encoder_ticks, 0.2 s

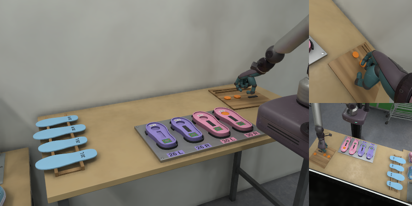R joints 57 57 41 103 -44 6 -11, 556 -140 53, -1 0 -100, 96 27 -1, 14, tips 17 27 106, 17 67 108, 6 44 74, -10 40 66, -21 39 60. Torso joints 750. Base. Camera -457 739 555, 85 -35 -40, -38 -92 -1
2693,2693,2516,3216,1547,2117,1921,14,17,27,106,17,67,108,6,44,74,-10,40,66,-21,39,60,750,0,0,2048

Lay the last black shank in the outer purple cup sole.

2654,2699,2428,3130,1597,2104,1989,13,17,27,106,17,68,108,6,43,74,-10,40,66,-21,39,59,750,0,0,2048
